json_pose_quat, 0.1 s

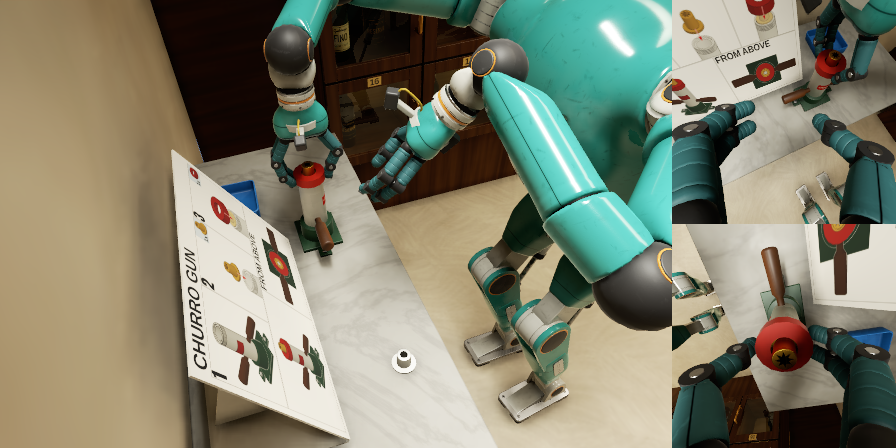R 557 -83 153, -1 -1 -100, 96 -26 -1, 49, tips 0 -34 145, 12 32 146, -12 32 146. L 488 64 227, 57 -35 -74, -54 -84 -1, 59, tips 0 39 146, 12 -38 147, -12 -37 146. Base. Camera 733 627 711, -21 -69 -69, -93 37 -9
{"right": {"position": [0.557, -0.083, 0.153], "rotation": [0.001, 0.795, 0.607, -0.006], "gripper": 0.049, "thumb": [0.000, -0.034, 0.145], "index": [0.012, 0.032, 0.146], "middle": [-0.012, 0.032, 0.146]}, "left": {"position": [0.488, 0.064, 0.227], "rotation": [0.096, 0.896, -0.262, 0.345], "gripper": 0.059, "thumb": [0.000, 0.039, 0.146], "index": [0.012, -0.038, 0.147], "middle": [-0.012, -0.037, 0.146]}, "base": [0.000, 0.000, 0.000]}

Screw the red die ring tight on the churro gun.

{"right": {"position": [0.557, -0.084, 0.153], "rotation": [0.004, 0.915, 0.404, -0.006], "gripper": 0.033, "thumb": [0.000, -0.020, 0.142], "index": [0.012, 0.023, 0.145], "middle": [-0.012, 0.023, 0.145]}, "left": {"position": [0.488, 0.063, 0.226], "thumb": [0.000, 0.039, 0.145], "index": [0.012, -0.038, 0.146], "middle": [-0.012, -0.038, 0.146]}}
